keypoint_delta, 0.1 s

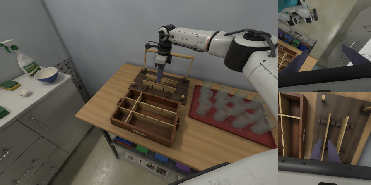R 123 423 527, 0 100 -1, 36 1 93, 23. L -394 200 77, 0 100 0, -96 0 -30, 128. Base. Head -17 46. Camera 522, 0 72 70, 100 0 0

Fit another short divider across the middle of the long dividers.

R501510502501500502502499502 L500500500 B500500500 E501500
